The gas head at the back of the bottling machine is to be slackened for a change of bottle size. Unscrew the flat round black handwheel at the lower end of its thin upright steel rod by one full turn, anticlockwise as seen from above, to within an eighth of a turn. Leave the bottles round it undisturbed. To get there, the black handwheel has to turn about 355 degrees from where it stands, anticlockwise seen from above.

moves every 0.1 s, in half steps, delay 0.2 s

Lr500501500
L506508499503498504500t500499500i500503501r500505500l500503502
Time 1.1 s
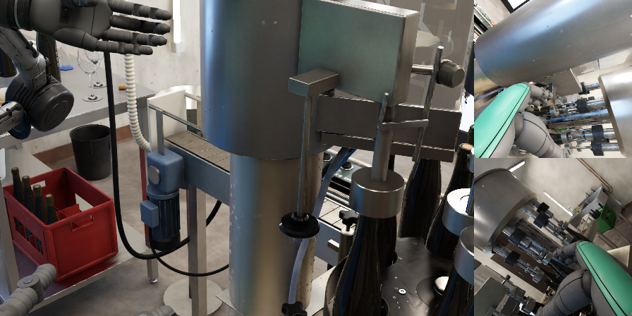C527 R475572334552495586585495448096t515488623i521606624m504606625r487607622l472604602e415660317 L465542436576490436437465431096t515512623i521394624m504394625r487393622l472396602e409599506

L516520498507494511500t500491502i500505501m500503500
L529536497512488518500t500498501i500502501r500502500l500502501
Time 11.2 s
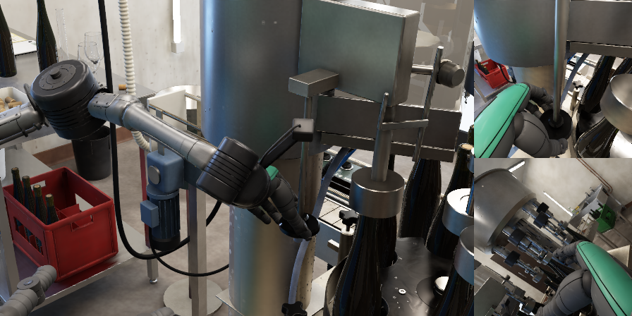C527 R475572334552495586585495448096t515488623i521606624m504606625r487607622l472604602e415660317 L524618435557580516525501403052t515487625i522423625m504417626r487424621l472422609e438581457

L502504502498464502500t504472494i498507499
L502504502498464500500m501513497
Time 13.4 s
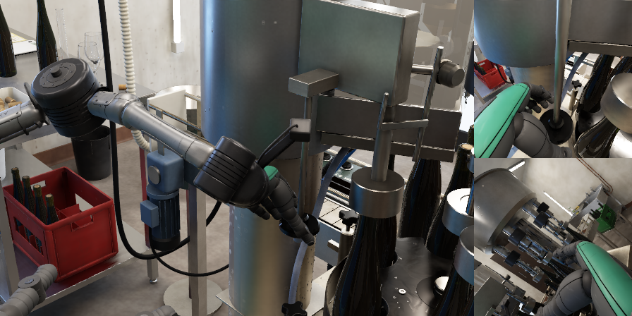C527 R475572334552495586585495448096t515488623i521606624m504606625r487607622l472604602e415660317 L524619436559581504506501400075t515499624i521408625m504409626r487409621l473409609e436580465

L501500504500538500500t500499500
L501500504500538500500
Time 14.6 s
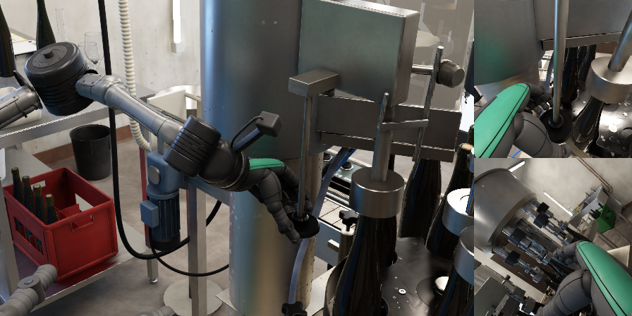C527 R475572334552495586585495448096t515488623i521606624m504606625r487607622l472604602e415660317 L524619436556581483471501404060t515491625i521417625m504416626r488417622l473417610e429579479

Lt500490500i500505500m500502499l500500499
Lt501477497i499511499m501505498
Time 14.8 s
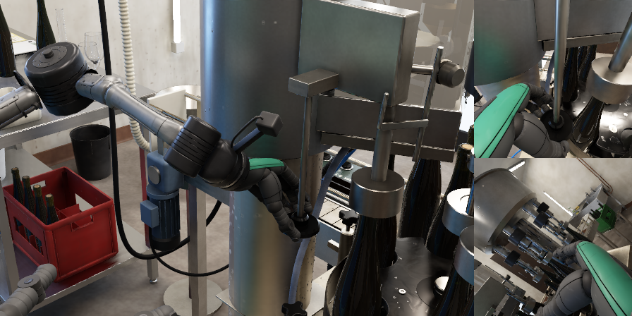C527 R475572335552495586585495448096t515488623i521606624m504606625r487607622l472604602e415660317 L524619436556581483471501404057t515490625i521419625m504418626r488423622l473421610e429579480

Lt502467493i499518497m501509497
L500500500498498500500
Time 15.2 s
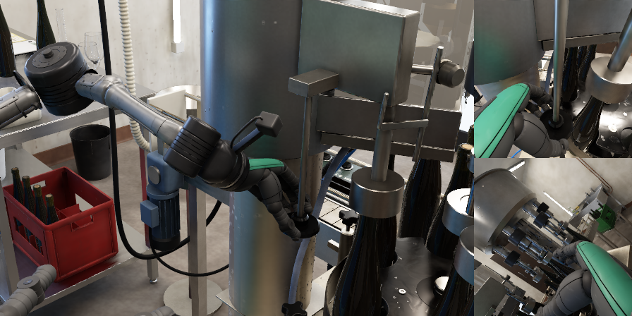C527 R475572334552495586585495448096t515488623i521606624m504606625r487607622l472604602e415660317 L524618436556581483471500404052t515486625i522422625m504416626r488422622l473420609e429579479

L498502500500466502500
L500502500498464502500
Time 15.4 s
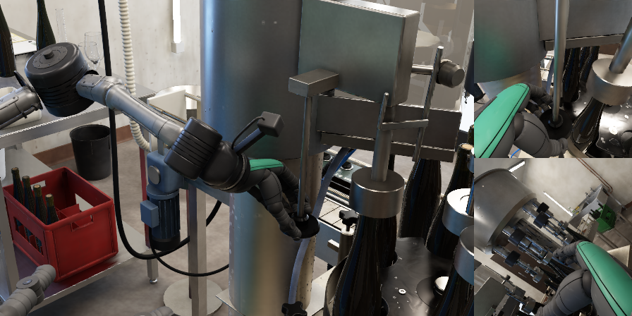C527 R475572334552495586585495448096t515488623i521606624m504606625r487607622l472604602e415660317 L524618436558581489480501402052t514486625i522423625m503416626r487423622l473423609e431579476

L500502500498464502500
L500504500500464500500t504468492i498514497
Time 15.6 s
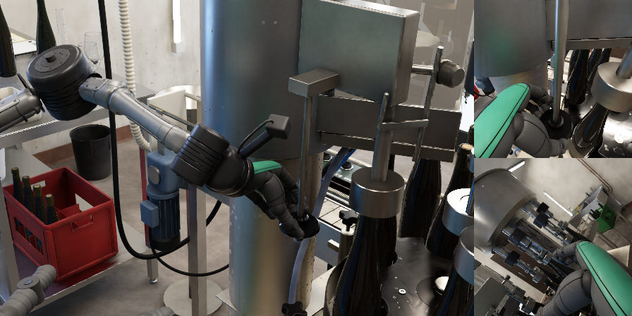C527 R475572334552495586585495448096t515488623i521606624m504606625r487607622l472604602e415660317 L524618436559581496493501400052t514487625i523424625m504417626r487424622l473424609e433579471

L500504498500464500500t504469493i498512498m500514497
L500502500498464502500t503471494
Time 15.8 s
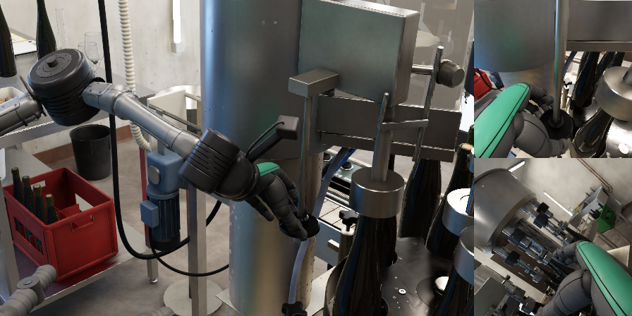C527 R475572334552495586585495448096t515488623i521606624m504606625r487607622l472604602e415660317 L524618436559581504506501400052t515487625i523424625m504417626r487424622l473424609e435579466

L500502500498464502500i498511498
L502504500498464500500t503471494
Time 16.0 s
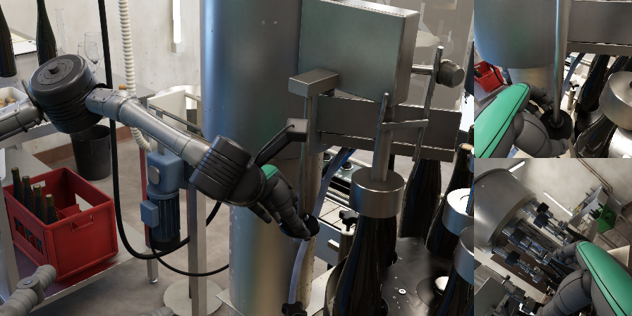C527 R475572334552495586585495448096t515488623i521606624m504606625r487607622l472604602e415660317 L524618436558581512519501402052t515488625i522424625m504417626r487425622l473424609e437580460

L502504500498464500500t502472494i498510498m501513497
L502504500498464500500
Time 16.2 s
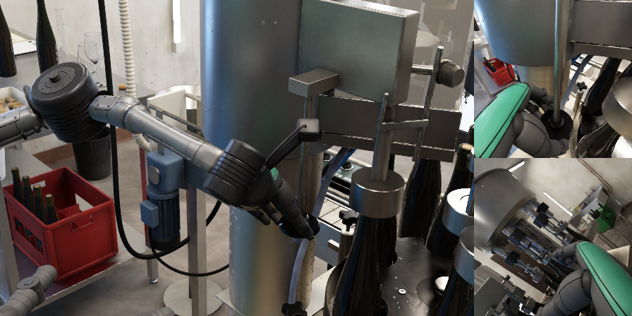C527 R475572334552495585585495448096t515488623i521606624m504606625r487607622l472604602e415660317 L524618436555581521535501406052t515488625i522424625m503418626r487425621l473424609e439582454

L502504500498464500500
L500504500498466500500t503471494
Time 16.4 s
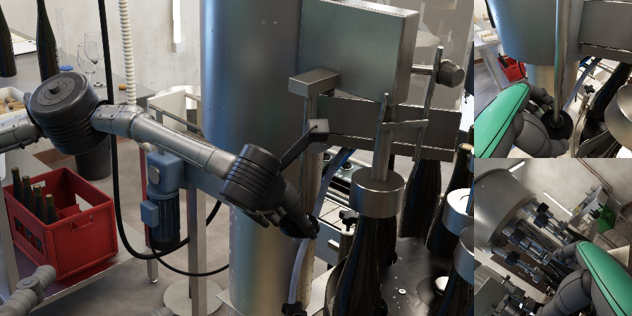C527 R475572334552495585585495448096t515488623i521606624m504606625r487607622l472604602e415660317 L524618436553581527544501410052t515488625i522424625m504418626r487425621l473424609e440584446

L500504502498480500500
L500504502498492500500
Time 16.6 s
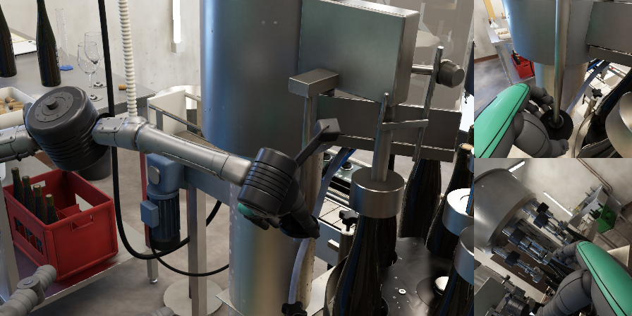C527 R475572334552495585585495448096t515488623i521606624m504606625r487607622l472604602e415660317 L524618435549580533555501416052t515488625i522424625m504418626r487425621l473424609e441587438

hold
hold
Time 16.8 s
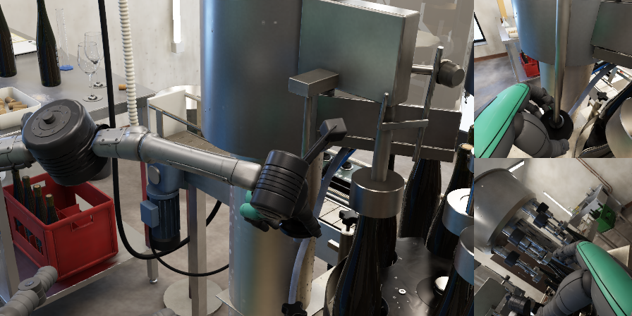C527 R475573334552495586585495448096t515488623i521606624m504606625r487607622l472604602e415660317 L524618435548580535557501418052t516488625i522424625m504418626r487425621l473424609e441588436

hold
L500504504498502500500t501477496i498508499m500509498r501502500
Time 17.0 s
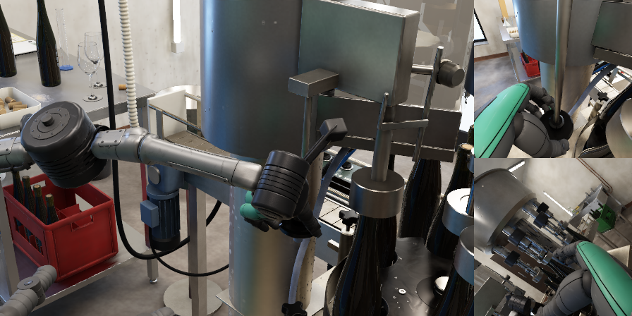C527 R475572334552495586585495448096t515488623i521606624m504606625r487607622l472604602e415660317 L524618435548580535557501418052t516488625i522424625m504418626r487426621l473424609e441588435

L500504504498504500500t500492500i499503500m500503500r500501500
L500504504498506502500t500501500i500499500m500499500r500499500l500499500
L500504504496510501500t500501500i500498500r500498500l500498500
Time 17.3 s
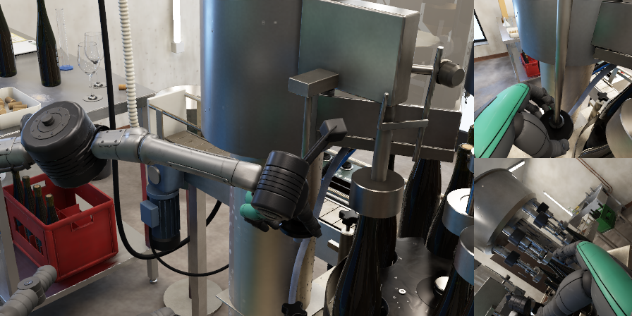C527 R475572334552495586585495448096t515488623i521606624m504606625r487607622l472604602e415660317 L524618435549580535557501418052t516489625i522424625m504418626r488426621l473424609e441588436

L500504504496522500500t500501500i500497500m500498500r500497500l500497500
L500502504498534500500t499501500i500496501m500497500r500497500l500497500
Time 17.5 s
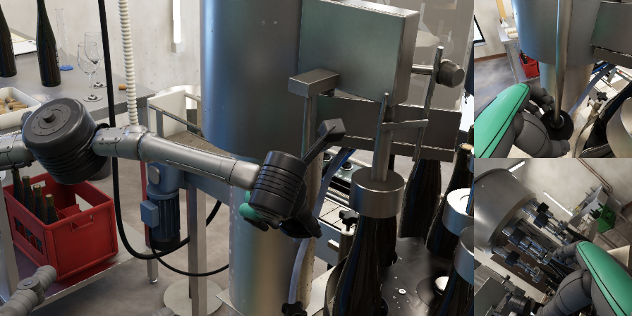C527 R475572334552495586585495448096t515488623i521606624m504606625r487607622l472604602e415660317 L524618436549581534555501417055t517491625i522425625m504417626r487425621l473424609e441587439

L501502506498540500500t499505500i500491501m500494500r500493500l500493500
L501504506498540500500t499508499i499483500m500490499r500486500l500488500
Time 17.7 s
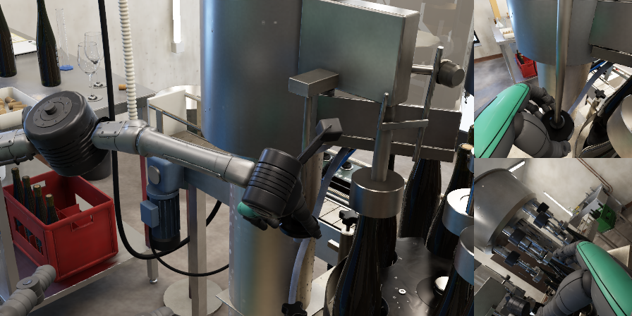C527 R475572334552495586585495448096t515488623i521606624m504606625r487607622l472604602e415660317 L523618435552581529547501412056t517491625i522424625m504417626r487424621l473422609e440584446

L501504506498540500500t499506499i498483499m500493499
L500498504500540500500t499503500i498491500m500498500
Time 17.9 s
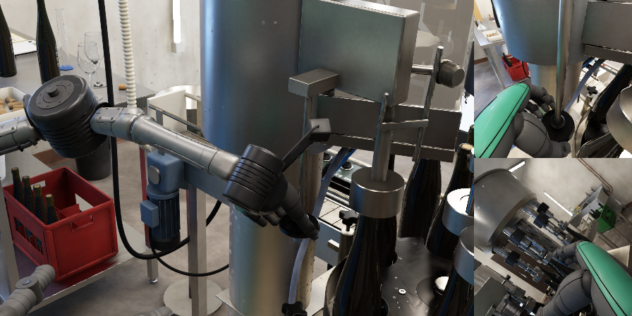C527 R475572334552495586585495448096t515488623i521606624m504606625r487607622l472604602e415660317 L523619436555581521534501406063t516494625i523418626m504413626r487420622l473418609e439582454

L498496502500540500500i499500500r500497500l500497499
L498496502500538500500t500499500
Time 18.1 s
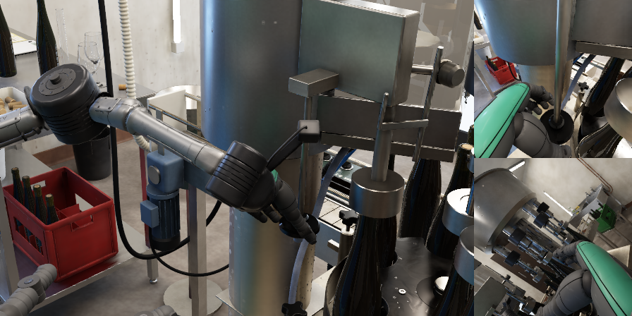C527 R475572335552495586585495448096t515488623i521606624m504606625r487607622l472604602e415660317 L524619436558581512520500402076t515498624i521407625m504408625r487410622l473410609e437580461

L500500504500538502500t500499500
L501500504500540500500i500501500
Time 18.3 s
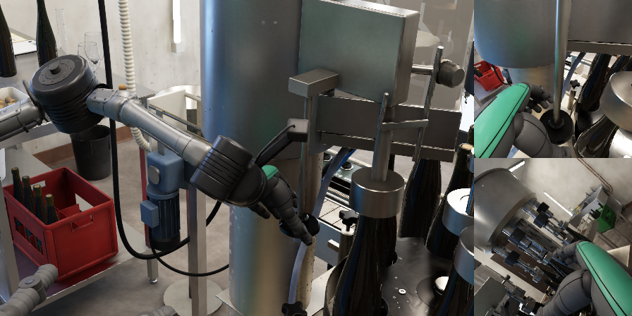C527 R475572334552495586585495448096t515488623i521606624m504606625r487607622l472604602e415660317 L524619436559581504506501400075t515498624i521407625m504409626r487409622l473409608e434579467

L501500504500540500500
L500498504500536500500
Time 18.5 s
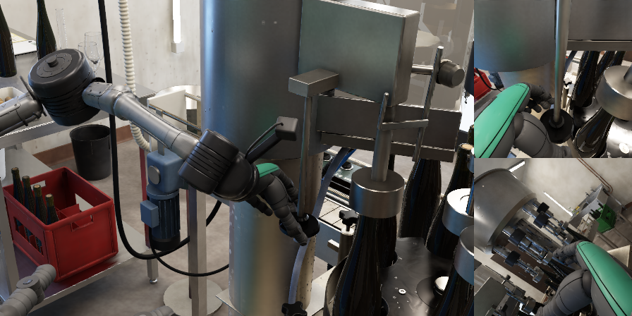C527 R475572334552495586585495448096t515488623i521606624m504606625r487607622l472604602e415660317 L524619436558581496492501400074t515497624i521409625m504409626r487409622l472408608e432579473

L498498502498522500500
hold
